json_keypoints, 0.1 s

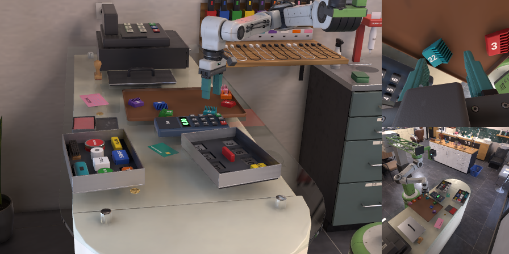R 665 -197 1075, 0 0 -100, -75 -67 0, 54. Base. Camera 1083 1466 1660, -19 -90 -38, -98 19 3
{"arm": {"points": [664.8, -197.1, 1195.4, 692.6, -172.2, 1075.4, 637.1, -221.6, 1075.3]}, "base": [0.0, 0.0, 0.000]}

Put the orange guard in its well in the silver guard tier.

{"arm": {"points": [631.6, -260.8, 1196.3, 665.9, -248.6, 1076.1, 595.9, -273.5, 1076.5]}, "base": [0.0, -0.1, 0.000]}
